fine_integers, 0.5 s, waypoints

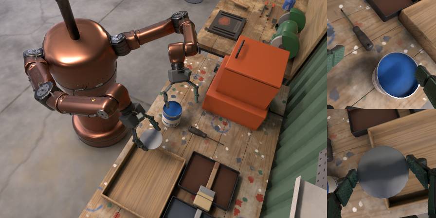R 774 231 150, 43 41 -81, 68 -73 0, 102. L 640 435 141, 66 -5 -75, -6 -100 1, 138. Camera 1233 86 1097, -52 22 -83, 32 95 5
77437,23064,14971,-25897,-10237,-8442,10213,64049,43542,14083,29104,-864,11047,13800

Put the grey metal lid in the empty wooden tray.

86757,12599,11105,-27218,-7523,-9316,8801,69612,46481,14971,30658,5271,8863,13800
